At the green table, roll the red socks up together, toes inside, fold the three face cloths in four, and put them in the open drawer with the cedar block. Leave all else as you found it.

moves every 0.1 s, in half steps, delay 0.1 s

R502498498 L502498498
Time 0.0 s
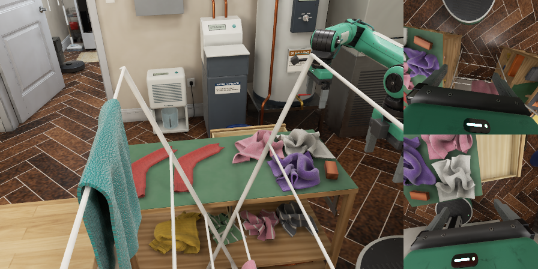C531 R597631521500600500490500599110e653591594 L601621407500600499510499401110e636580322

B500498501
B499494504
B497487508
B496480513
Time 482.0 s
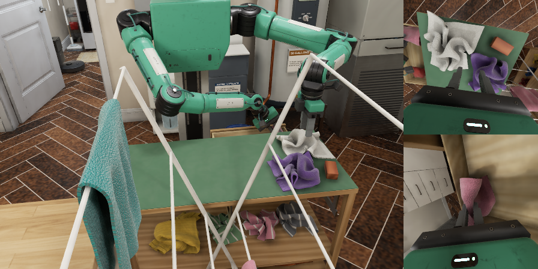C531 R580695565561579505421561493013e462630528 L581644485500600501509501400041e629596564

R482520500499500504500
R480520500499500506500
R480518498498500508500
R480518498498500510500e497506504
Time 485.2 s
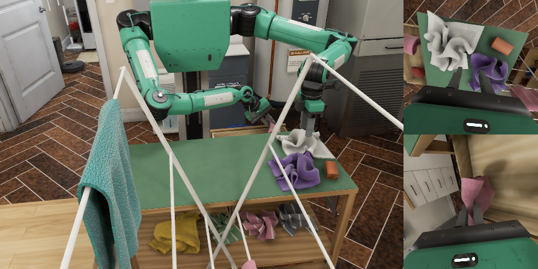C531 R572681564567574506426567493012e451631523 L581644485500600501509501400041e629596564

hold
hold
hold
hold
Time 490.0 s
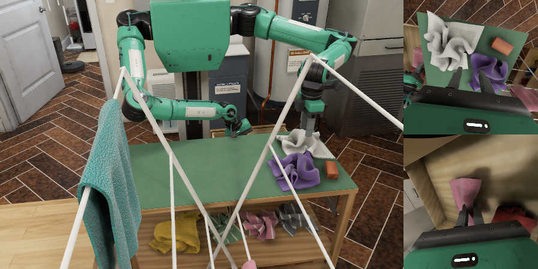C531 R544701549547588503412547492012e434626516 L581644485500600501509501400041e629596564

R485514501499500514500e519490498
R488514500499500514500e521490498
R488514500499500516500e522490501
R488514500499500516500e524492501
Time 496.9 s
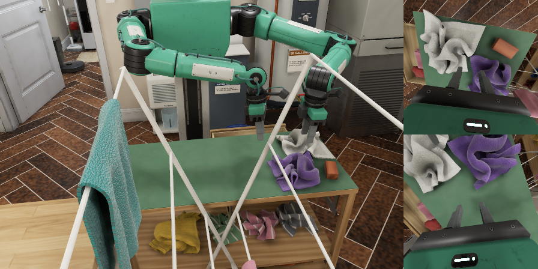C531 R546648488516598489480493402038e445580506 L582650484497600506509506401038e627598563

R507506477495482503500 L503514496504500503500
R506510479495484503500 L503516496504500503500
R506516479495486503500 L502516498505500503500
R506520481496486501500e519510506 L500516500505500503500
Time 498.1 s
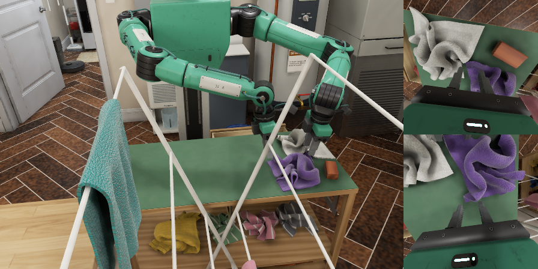C531 R550659478515598487508486401038e453586509 L584660482491599514508515401038e625602561

hold
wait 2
L496496499
hold
hold
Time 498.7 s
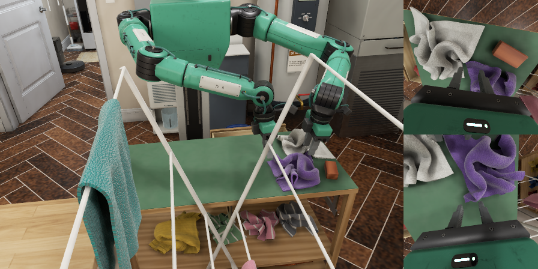C531 R550659478515598487508486401038e453586509 L584660482490599514508515401038e625602560

hold
R500510500 L495508503
R502522498 L493516505
R502526498 L491520504
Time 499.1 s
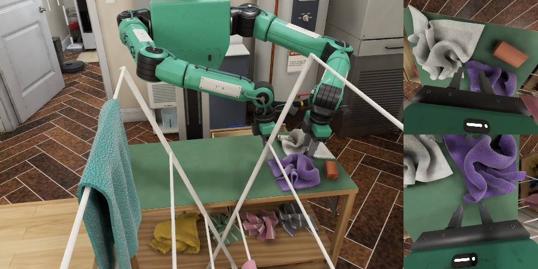C531 R550662477515598487508486401038e454588509 L583662482490599514508515401038e624603560

R502524498 L491520504
R502518500 L493516505
R504510503 L495512503
R504506503 L498510502
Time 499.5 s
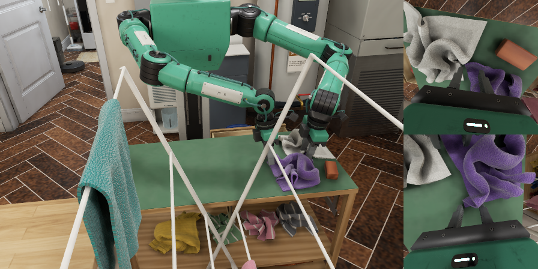C531 R552666477515598487507486401038e456591510 L582666482490599514508515401038e624604560

R505506503 L500510502
R505506503 L500510502
R504506503 L498508502
L498504502
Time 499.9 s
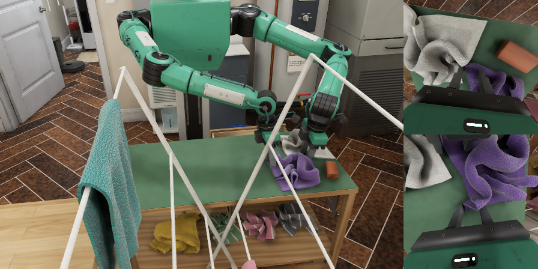C531 R553668477515598487507486401038e457592511 L582668482490599514508515401038e624605560

hold
R498498502
hold
L498498502
L498500502491500496500
L498502502483500492500
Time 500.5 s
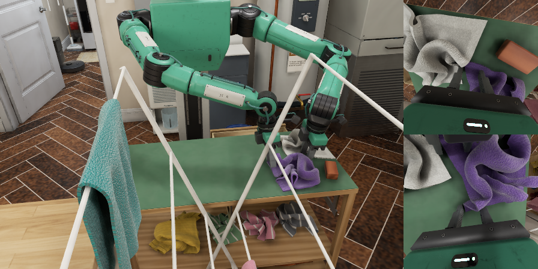C531 R553668477515598487507486401038e458592511 L582669482491599513508514401038e624605561

R499498504 L498502502482500488500
R500500502 L498502502482500488500
R498500502 L498502502484500490500
R498500502 L498500502487500493500e506494509
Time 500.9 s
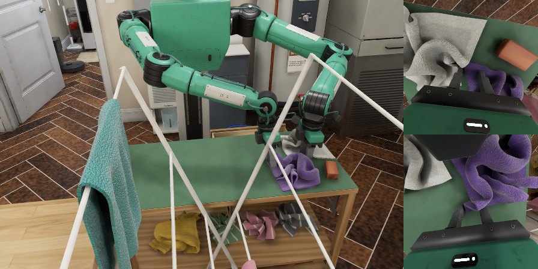C531 R553669477515598487507486401038e458592511 L582670482499600500508500400038e626605565

L498500502493500496500
hold
hold
R498500502500500500496 L500498500500500500496
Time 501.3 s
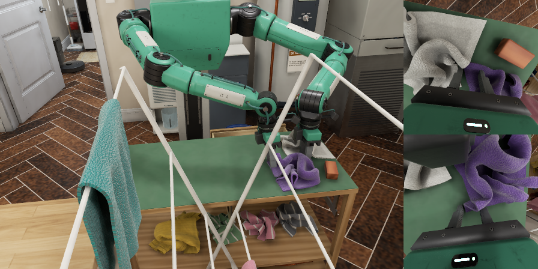C531 R553669477515598487507486401038e458592511 L582670482501600495508495400038e627604566

hold
R498500500 L498498500
hold
hold
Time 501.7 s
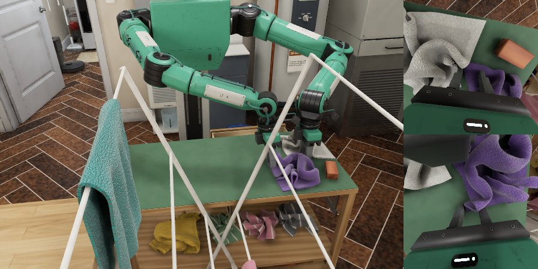C531 R553669477515598488508486401034e458592511 L582670482501600495508495400034e627604565

hold
R498498500498500500496 L498498502500500500496
hold
L498498500
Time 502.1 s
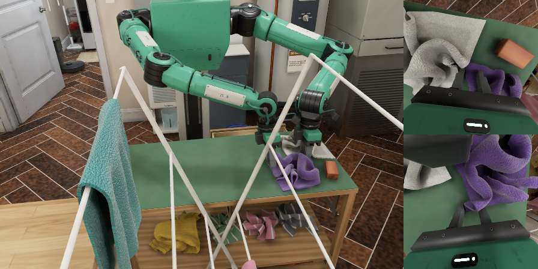C531 R553669477515598487508486401034e458592511 L582670482501600495508495400030e627604565

hold
hold
R498498502 L500498502
R498498502500500500496 L500498502498500500496
hold
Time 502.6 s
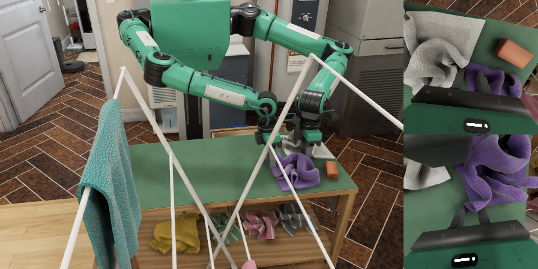C531 R553669477515598487508486401026e458592511 L582670482501600495508495400030e627604565

R498496502 L498498500
hold
R498498500
R498498502500500498496 L498498502500500500496
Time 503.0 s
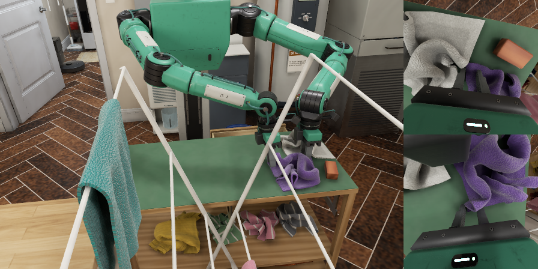C531 R553669477515598487508486401026e458592511 L582670481501600495508495400026e627604565

R498498502
hold
hold
hold
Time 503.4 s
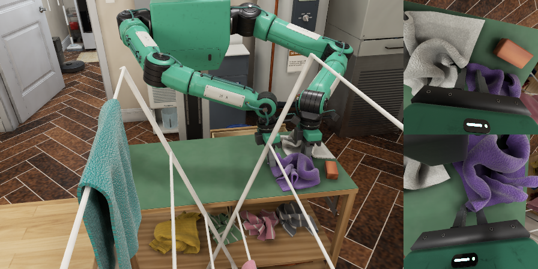C531 R553669476515598487508486401022e458593511 L582670481501600495508495400022e627604565

hold
R498498502500500500497 L498498500500500500497
R498498502500500500504 L498500500500500500494
R498498502500500500508
hold
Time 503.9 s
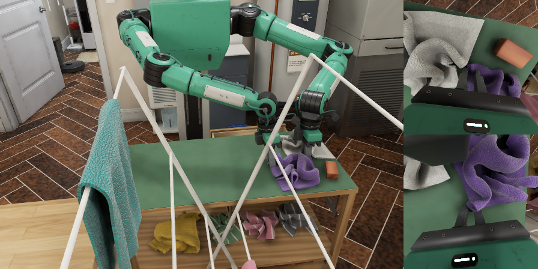C531 R553669476515598488508486401016e458593511 L582670481501600495508495400016e627604565

R498500502500500500496 L500500502500500500497
hold
hold
hold
hold
L498500502
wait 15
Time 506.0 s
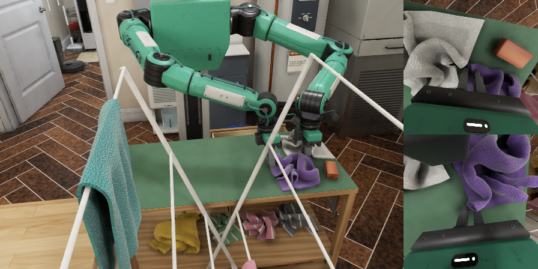C531 R553669476515598488508486401012e458593511 L582670481501600495508495400013e627605565

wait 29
R500498502500500500497 L498500502500500500496
R500498500500500500505
hold
L500500502500500500497
R497498504
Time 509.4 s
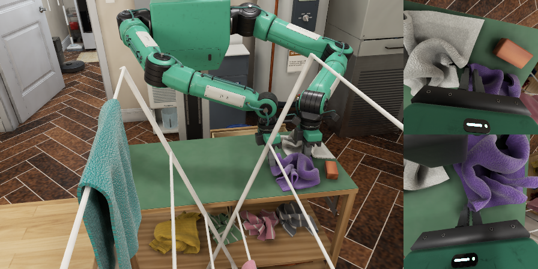C531 R553669476515598488508486401008e458593512 L582670481501600495508495400005e627605565

L500500502500500500504
R498498502
R498498502500500500497 L498500502500500500497
R498498502
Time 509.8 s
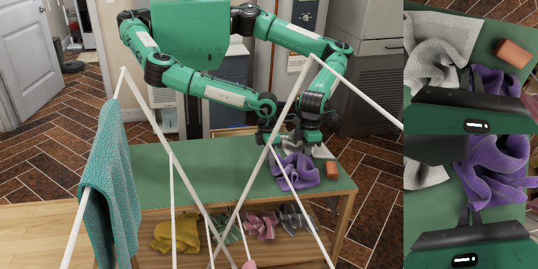C531 R553669476515598488508486401008e458593512 L582670481500600495508495400008e627605565

hold
hold
hold
L500500502500500498490
R498498502498500500490
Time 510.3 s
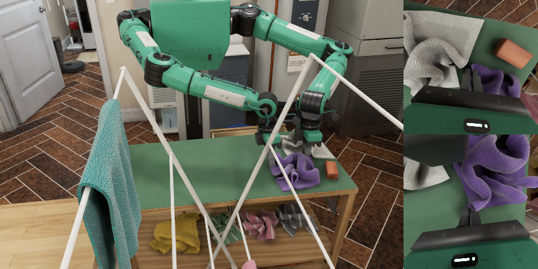C531 R553669476515598488508486401004e458593512 L582670481501600495508495400004e627605565

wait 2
L498498502
hold
R498498500
L498498500
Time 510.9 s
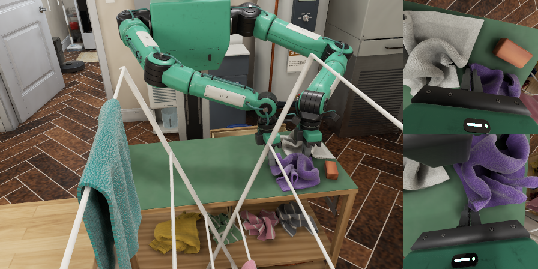C531 R553669476515598487508486401004e458593511 L582670481501600495508495400004e626605565

R498498502
hold
hold
R494482501 L498482500
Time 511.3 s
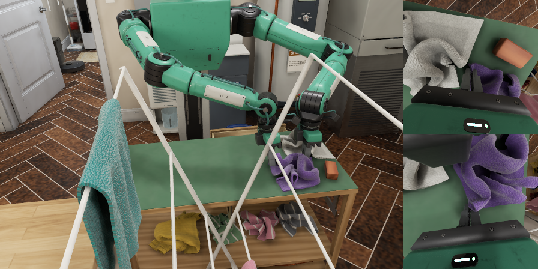C531 R553669476515598487508486401004e458593511 L582670481501600495508495400004e626605565

R488468500502500500500 L497466495
R482460498e489476492 L493458494502500500500
R478460498e484472490 L489458496
R476460499 L488458498
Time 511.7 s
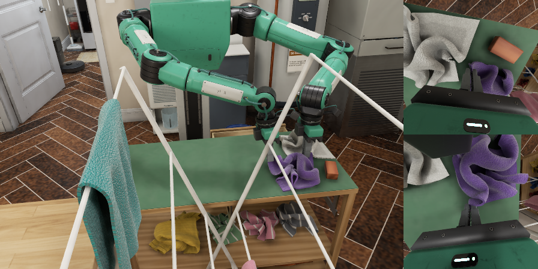C531 R550661475515598488508486401004e454587509 L581663479501600496508496400004e626602563

R473460501502502502500 L486456499
R471458500 L484456501502500500500
R467456501502500502500 L481454502
R459456502 L473454503
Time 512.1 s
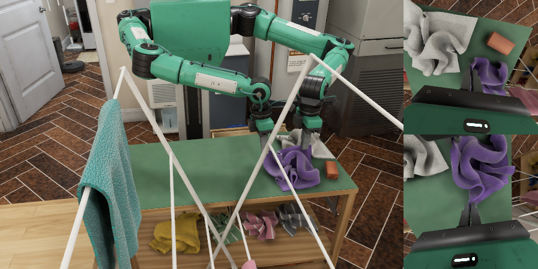C531 R544653475514598488507487401004e448582507 L578653479501600497508497400004e626599561

R454454503502500502500 L469454504
R448452506504500503500 L462450504
R443450507504500503500e453468490 L456450505502500500500e493494486
R439452508504500503500e449466491 L452452506e483486472
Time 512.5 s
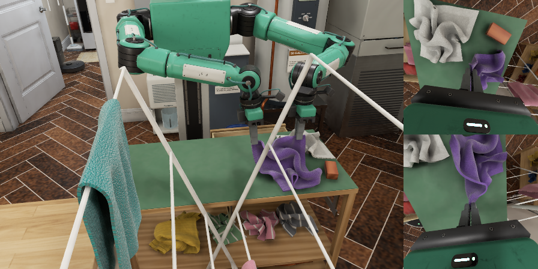C531 R534643475512599490508489401004e437575504 L570643480500600497508497400004e624597557

R435452509503500505500 L449452508
R433452509503500505500 L447452508
R434452511504500503500 L447452510
R436452511504500503500 L449454510
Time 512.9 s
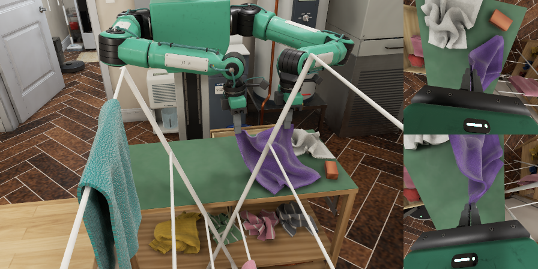C531 R520632477510599492508491401004e424569503 L560633481501600498508498400004e620593551

R436456511505500505500 L449456512502500500500
R438458514e452474504 L451456512
R440458516504500503500e450472506 L450458514e481472474
R437456520504500503500 L449458520502500500500e482460476
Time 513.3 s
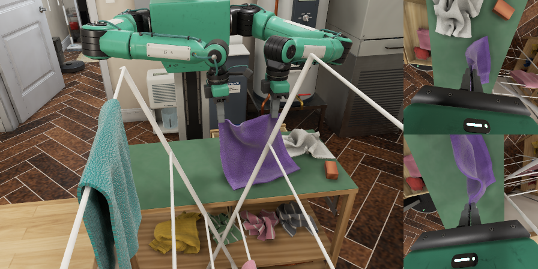C531 R506623479507600494508493401004e411563504 L549624483500600498508498400004e615589545

R436456524504500503500 L448458522e484452478
R435458527503502505500 L447458528e480452478
R434460531503502505500 L446458532e482450480
R436460534504500503500e472492508 L448460534502502500500e481448482
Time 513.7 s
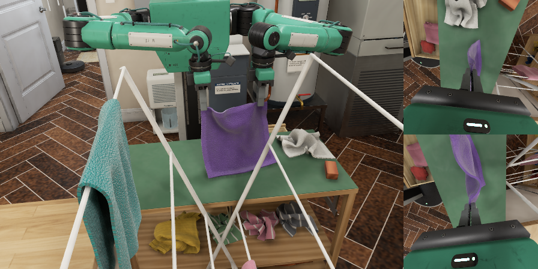C531 R493614484505600495508495400004e398557507 L538615488501600499508499400004e612578541

R438462534504500503500e447488518 L450464535e479460481
R442466535504500503500 L452466535e480458486
R446468536504500503500 L456468536502500500500e482460488
R454472537 L462470537e480468488
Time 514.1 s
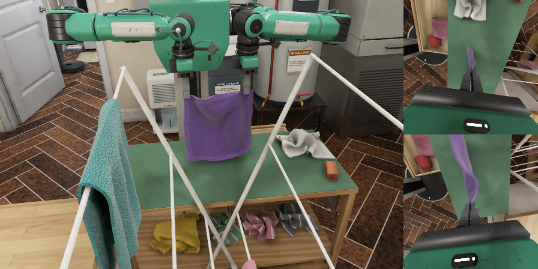C531 R480607492503600497508497400004e387554511 L527608496500600500507500400004e608568538

R460476535504500503500 L468478534e485468493
R465482532 L471482531500502500500e490462498
R469484530 L476482530e487470495
R471484531 L475482532
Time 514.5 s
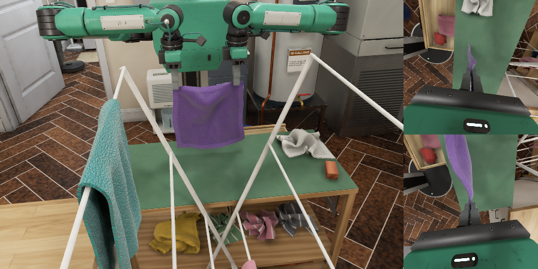C531 R472603498501600498508498400004e379552515 L521604502501600500507500400004e606561538

R473484531502500500500 L477484532502502500500
R475486532 L481488531
R479488530502500502500 L483490531
R484490529 L485490532e494480501
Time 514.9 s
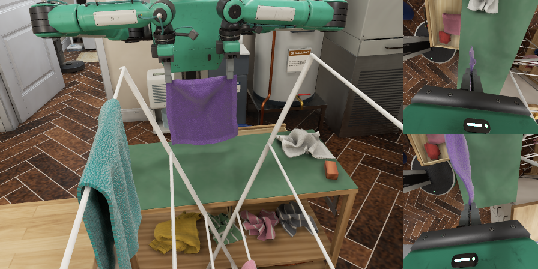C531 R466600505501600499508499400004e374551518 L516601508500600500506500400004e604559537

R488494528 L488492528500502500500e498464508
R492496519 L494496519e499476506
R496498509502500500500
hold
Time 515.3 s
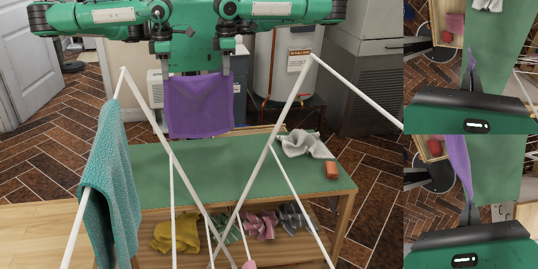C531 R464599508500600499508499400004e372550519 L515600512501600500505500400004e603554538

hold
R502498502
hold
hold
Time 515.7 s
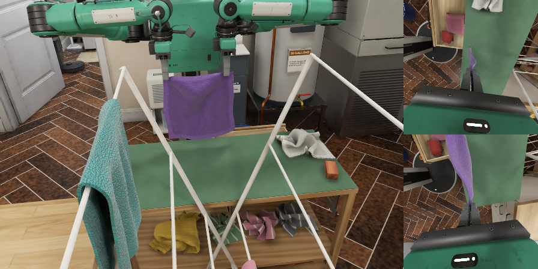C531 R465599508500600500508500400004e372550519 L515601512500600500505500400004e604554538

R501498504 L501498504
hold
hold
hold
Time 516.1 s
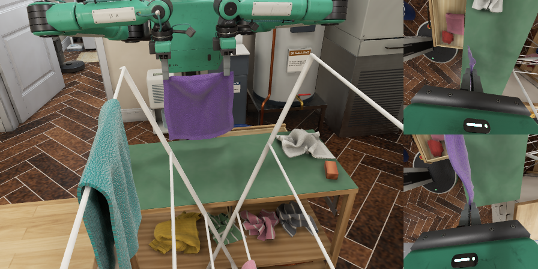C531 R465599508500600500508500400004e372550519 L515600512500600500505500400004e604554538

hold
hold
hold
hold
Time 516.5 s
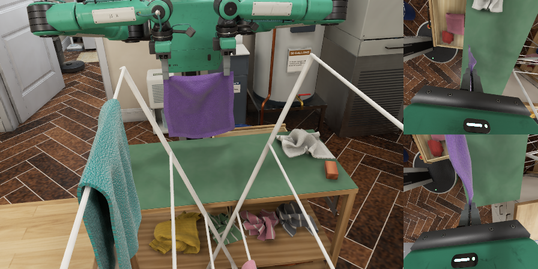C531 R465599508500600500508500400004e372550519 L515600512500600500505500400004e604554538

hold
hold
hold
hold
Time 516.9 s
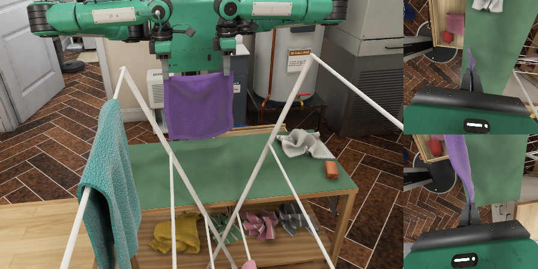C531 R465599508500600500508500400004e372550519 L515600512500600500505500400004e604554538

hold
hold
hold
hold
